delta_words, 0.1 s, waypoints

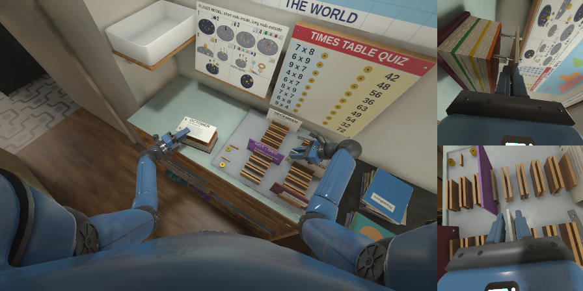R 350 732 406, -54 76 35, 54 0 84, 24. L -155 719 522, 75 0 66, 0 -100 0, 8. Base. Camera 821, 0 85 52, 100 0 0

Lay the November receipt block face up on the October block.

R left 1 up 1 tipaway 0 close 24 L right 0 tipaway 0 close 8 B500500500
